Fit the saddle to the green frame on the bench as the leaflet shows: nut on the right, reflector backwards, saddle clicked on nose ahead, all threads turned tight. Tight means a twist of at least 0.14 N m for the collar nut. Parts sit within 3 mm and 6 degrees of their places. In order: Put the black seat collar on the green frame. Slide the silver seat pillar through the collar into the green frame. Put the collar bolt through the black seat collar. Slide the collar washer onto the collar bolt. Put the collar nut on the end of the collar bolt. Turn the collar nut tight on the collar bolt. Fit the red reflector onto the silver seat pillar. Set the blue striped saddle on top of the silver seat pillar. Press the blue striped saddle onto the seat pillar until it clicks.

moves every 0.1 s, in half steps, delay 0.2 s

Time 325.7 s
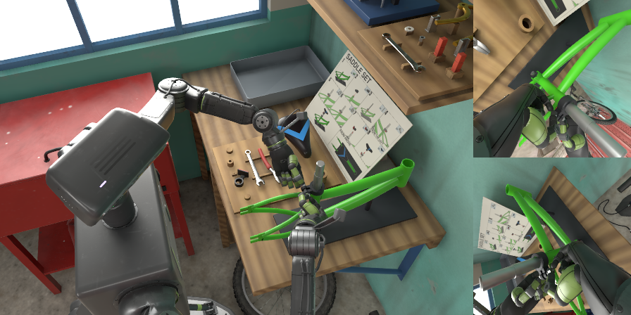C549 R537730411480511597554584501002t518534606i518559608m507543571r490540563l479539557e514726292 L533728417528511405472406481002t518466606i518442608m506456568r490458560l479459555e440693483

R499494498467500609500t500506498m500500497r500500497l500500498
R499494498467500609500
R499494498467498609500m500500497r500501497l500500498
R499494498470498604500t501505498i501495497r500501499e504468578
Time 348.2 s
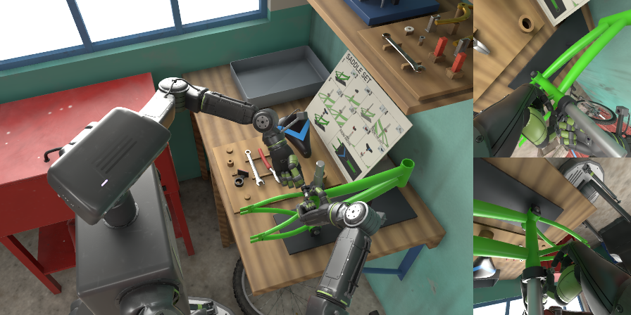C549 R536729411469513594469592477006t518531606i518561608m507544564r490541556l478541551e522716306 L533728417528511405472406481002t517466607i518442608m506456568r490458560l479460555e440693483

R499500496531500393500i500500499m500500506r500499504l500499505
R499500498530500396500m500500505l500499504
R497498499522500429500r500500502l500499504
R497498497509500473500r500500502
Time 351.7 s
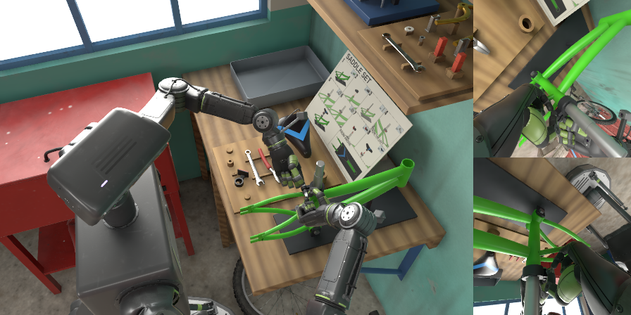C549 R536729411467512594461588475002t517534606i518558608m507545562r490543556l478542550e522715309 L533728417528511405472406481002t517466607i518442608m506456568r490458560l479460555e440693483

R499498498495500519500
Rt503512493
hold
hold
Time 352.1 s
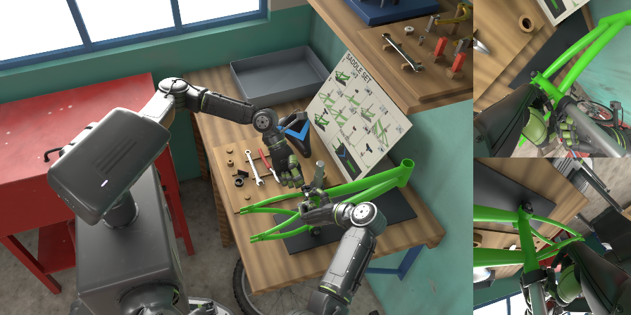C549 R536729411465510593442575470002t517534606i518558608m507545562r490543555l478542550e522714314 L533728417528511405472406481002t517466607i518442608m506456568r490458560l479460555e440693483

R499498496
hold
hold
Rt501506497i501495497
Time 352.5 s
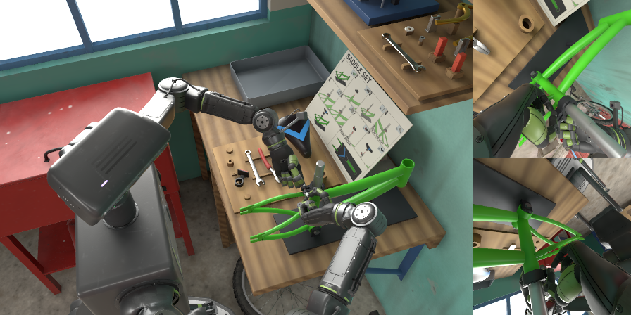C549 R536728411465510593442576470002t518534606i518558608m507545562r490543555l478542550e522714314 L533728417528511405472406481002t517466607i518442608m506456568r490458560l479460555e440693483

Rt499500500i500499500
Rt500498500i500502500
Rt500496500i499504500
hold
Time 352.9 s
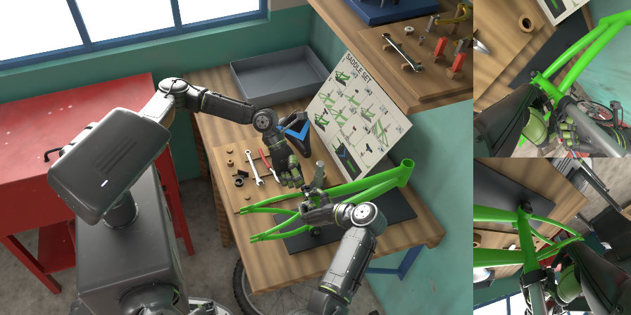C549 R536729411465510593442576470002t518534606i518558608m507545562r490543555l478542550e522714314 L533728417528511405472406481002t517466607i518442608m506456568r490458560l479460555e440693483

Rt500499500m500499504r500499502l500500502
Ri500501500m500499506r500498506l500499503
Rr500498504l501498506
Rm500500506r500497504l500499503
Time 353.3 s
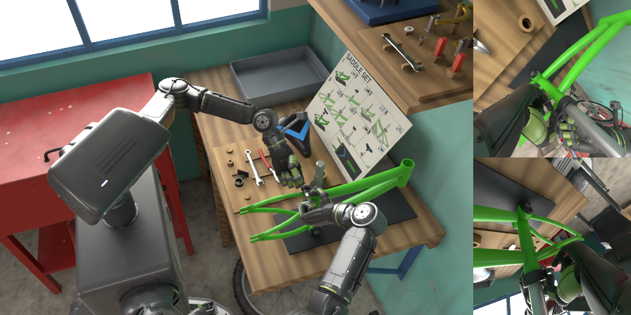C549 R536729411465510593442576470007t517531606i518562608m507545564r490543557l478542551e522714314 L533728417528511405472406481002t517466607i518442608m506456568r490458560l479460555e440693483

Rm500500506r500498504l501498503
Rl501499503
Rm499500503
Rr500500502l500500502
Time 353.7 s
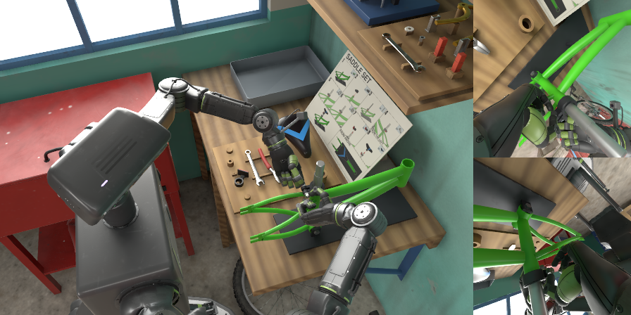C549 R536729411465510593442576470007t518531606i518563608m507544572r490539563l479539556e522714314 L533728417528511405472406481002t517466607i518442608m506456568r490458560l479460555e440693483

R499498496505500479500
R499500496515500440500r500501501l500500501
R499500496525500415500r500501501l500500501e499512438
R497500497528500407500
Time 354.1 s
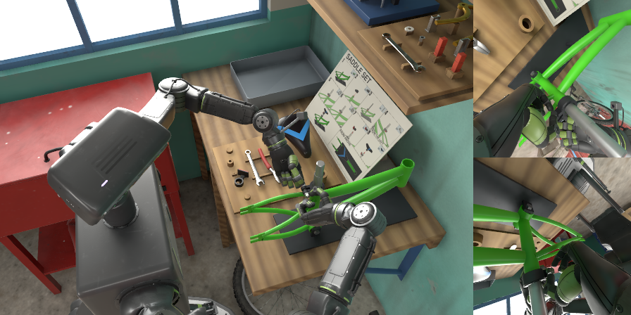C549 R536729411466512593452583472007t518531606i518563608m506544574r490539565l479539559e522715310 L533728417528511405472406481002t517466607i518442608m506456568r490458560l479460555e440693483

R497500497528500407500
R499500498528500406500
R499498498523500427500
R497498497512500465500
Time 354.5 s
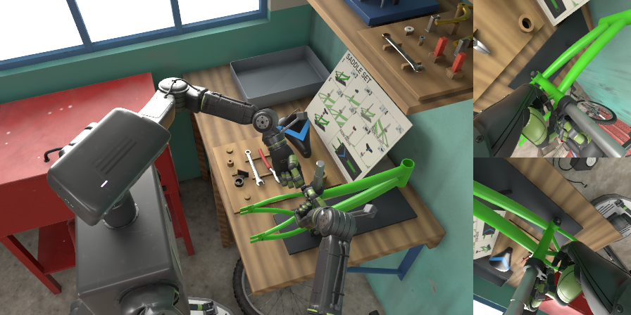C549 R536730411475514596519598491007t518531606i518563608m506544574r490540566l479539559e520719297 L533728417528511405472406481002t517466607i518442608m506456568r490458560l479460555e440693483

hold
hold
hold
hold
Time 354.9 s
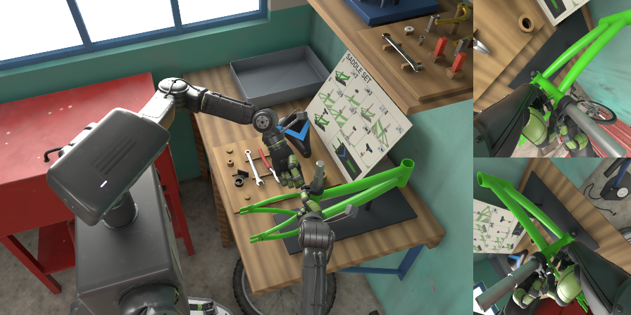C549 R536730411478512597542591498007t518531606i518563608m506544574r490540566l479539559e518721294 L533728417528511405472406481002t517466607i518442608m506456568r490458560l479460555e440693483

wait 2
R498496501t500505500i500495500
R497496503
Ri501495500
R497498499499500503500t500498500i500499499
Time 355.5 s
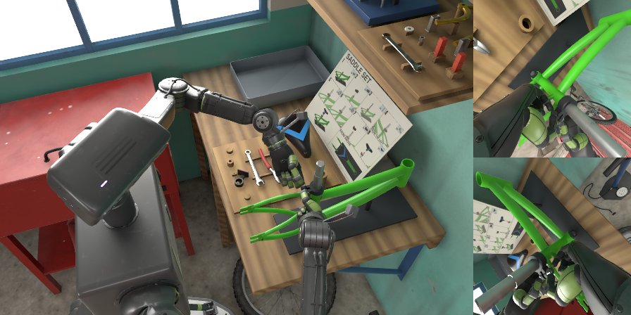C549 R536729411478512597542591498004t517534606i518561608m506544574r490540566l479539559e518721295 L533728417528511405472406481002t517466607i518442608m506456568r490458560l479460555e440693483

R499498496495500515500t501508495i502490494m500500499r500500499l500500499
R499498498491500527500t503519488i504482487m500500497r500500497l501500497
R499496498490500534500t504526482i506477483e513482516
R499496496490500536500i505478484m500500497r500500497
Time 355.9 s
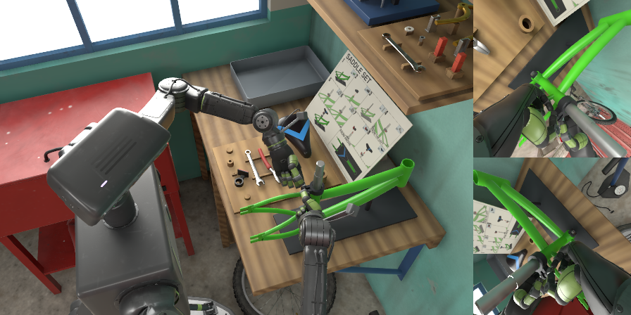C549 R536730411477513596535594495002t517534606i518558607m506544573r490540565l479539559e519720297 L533728417528511405472406481002t517466607i518442608m506456568r490458560l479460555e440693483

R499498498490500536500t504526481i505476483m500500497r500500497l501501497
R499498498490500534500m500500497
R499498498490500534500i505476482m500500497r500500497
R499498498490500534500t504526480m500500497r500500497l500500498
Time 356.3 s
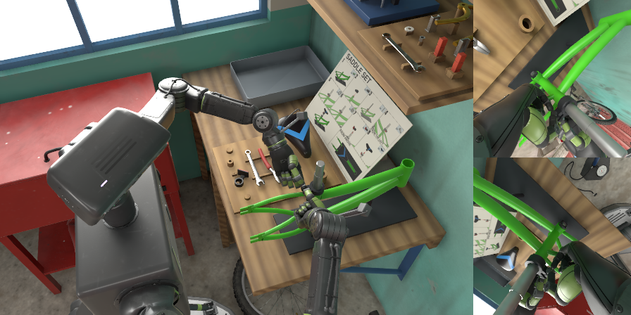C549 R536729411474513596508599488001t517535607i519558608m506544569r490540561l479539555e521717300 L533728417528511405472406481002t517466607i518442608m506456568r490458560l479460555e440693483

R499498498490500534500
R499496498490500536500i505476481m501500497r499501498l500500498
R499496498490500536500
R499498498490500534500
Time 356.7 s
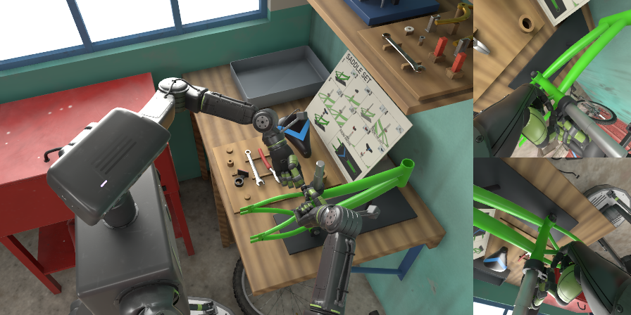C549 R536729411471513595486597482001t517535607i519558608m506544566r491540559l479540553e522716304 L533728417528511405472406481002t517466607i518442608m506456568r490458560l479460555e440693483

R499498498490500534500m500501498r500501499l500501499
R499498498490500534500
R499498498490500534500
R499498498491500531500r500501499l500501499
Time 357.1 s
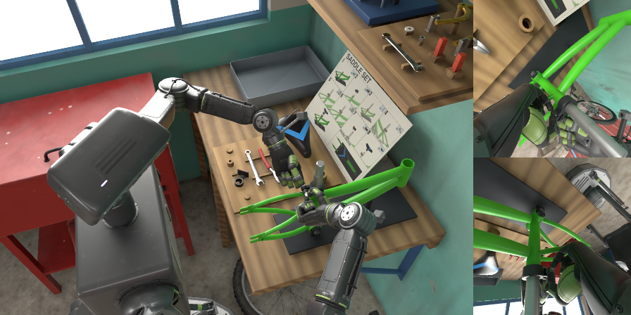C549 R536729411468512594460588475001t517535607i519558608m507544564r490541557l479540552e522715309 L533728417528511405472406481002t517466607i518442608m506456568r490458560l479460555e440693483

R497498497493500522500
hold
hold
R499498496
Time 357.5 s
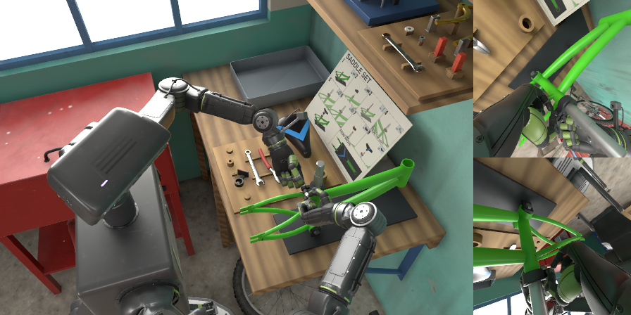C549 R536728411465510593441575470001t516535607i519558608m507545562r490542556l478542551e522714314 L533728417528511405472406481002t517466607i518442608m506456568r490458560l479460555e440693483

hold
hold
Rt505521486i504481487r500501500
Rt501508496i501493496
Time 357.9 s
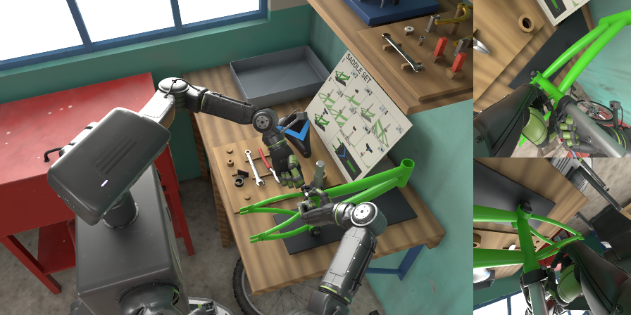C549 R536728411465510593441575470001t516535607i519558608m507545562r490542556l478542551e522713314 L533728417528511405472406481002t517466607i518442608m506456568r490458560l479460555e440693483

Rt500499500i500501500r500499500
Rt500496500i500503500r500499500
Rt500495500i500505500
hold
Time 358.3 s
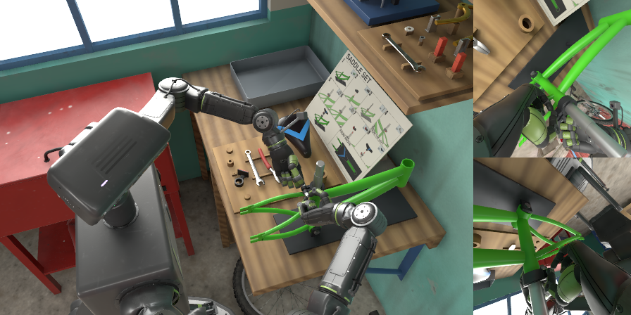C549 R536728411465510593441575470002t516535607i518558609m507545562r490543556l478542551e522713314 L533728417528511405472406481002t517466607i518442608m506456568r490458560l479460555e440693483

Rm500499504r500500503l501498502
Rt501500499m500499506r500499503l500498505
Ri499500499m500500507r500499507l500499504
Rm500500506l500499503
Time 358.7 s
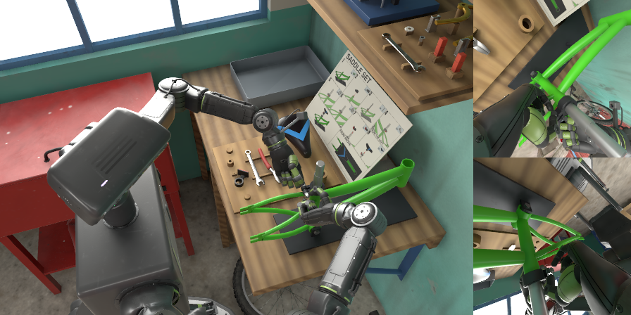C549 R536729411465510593441575470008t516530607i518563609m507544564r490542558l479540552e522713314 L533728417528511405472406481002t517466607i518442608m506456568r490458560l479460555e440693483

Rt500501500m499500506l500500502
Rr500500502
Rr500500502l500500502
Ri500499500m500500501
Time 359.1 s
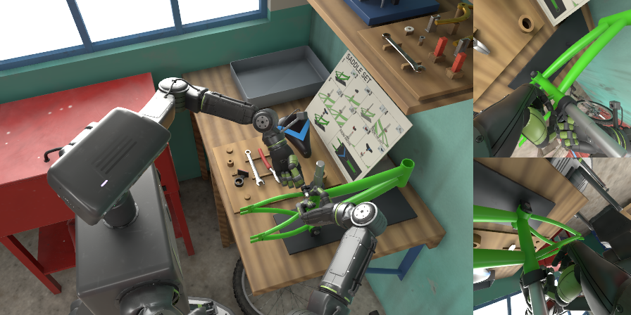C549 R536728411465510593441575470008t517531606i518563608m507544571r490541563l478539556e522713314 L533728417528511405472406481002t517466607i518442608m506456568r490458560l479460555e440693483

Rr500500502l501500502
R499498498502500493500
R499498498512500459500l500500502
R499500496522500425500l500500501
R496500495526500408500e498512434
